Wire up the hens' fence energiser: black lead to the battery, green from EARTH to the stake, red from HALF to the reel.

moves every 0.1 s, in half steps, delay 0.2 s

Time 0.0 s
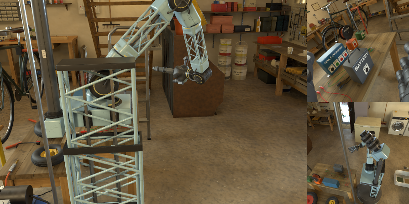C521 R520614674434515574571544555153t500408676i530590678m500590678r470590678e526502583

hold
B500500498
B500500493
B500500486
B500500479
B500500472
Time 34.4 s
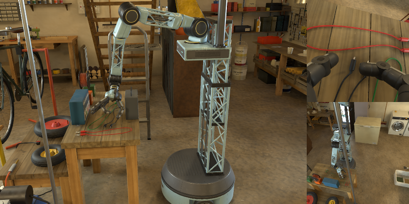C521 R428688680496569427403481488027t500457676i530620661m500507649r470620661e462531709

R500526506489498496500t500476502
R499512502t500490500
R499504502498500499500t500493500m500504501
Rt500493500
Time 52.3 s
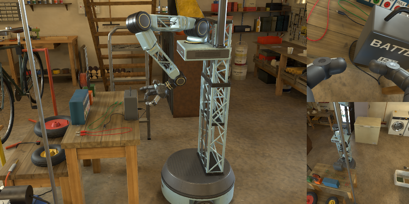C521 R486671700419558497479476595037t500469658i530621660m500529660r470623659e479539679

R464464405505464491500
R442476416502462488500r500504496
R425484428499460487500
R407494447495458485500
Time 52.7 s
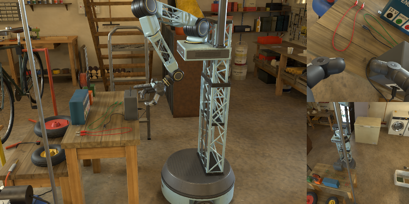C521 R481663679423562483457470585040t500467658i530624657m500530660r470622660e488517677

R398498465492458486500
R392504486492460486500i500500499r500503497e443466609
R390508501492462488500e438480616
R394514513492464488500i500501499e438498618
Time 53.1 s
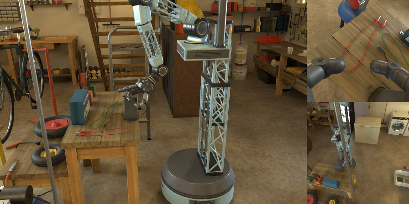C521 R463662667437568461432477570040t500467658i530624657m500530660r470622660e482503692

R399520523493466491500i500503497
R407526531492466493500i500503497r500503497
R416536534491468495500i500505496
R421546538491470496500
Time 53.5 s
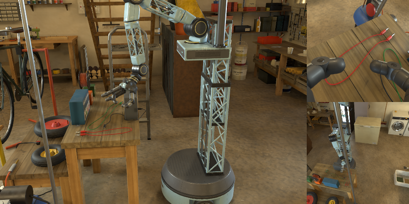C521 R442665669454569444416485551040t500467658i530621660m500530660r470621661e471501714

R429560541490470498500r500503497e444580607
R435572546487468501500e449598589
R448586546484468502500r500503497e455614566
R459596544484470502500i500502498r500503497e462626554
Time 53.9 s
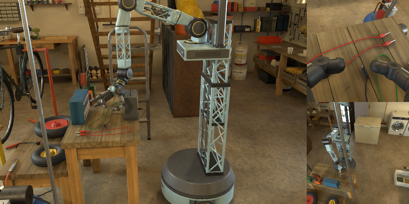C521 R426675675469566432406488532040t500467658i530623658m500530660r470619662e459512737

R473592537486474503500r500503497e472622541
R483578528490478505500r500503497
R492554516494484504500
R497532507497492503500
